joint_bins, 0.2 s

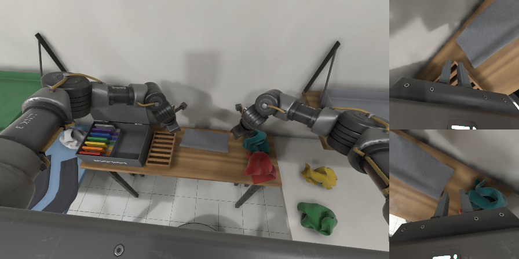R joints 65 22 -86 77 -63 -29 96, 594 -154 102, 26 8 -96, 62 -78 10, 26. L joints 74 21 -107 80 -50 -25 85, 607 154 101, 34 -8 -94, -81 -52 -25, 16. Torso joints 893. Base. Head 6 54. Camera 122 7 779, 58 6 -81, 10 -99 0

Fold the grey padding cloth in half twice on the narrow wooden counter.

127 126 129 125 126 128 134 59 128 133 128 132 132 131 123 36 128 128 128 128 128 128
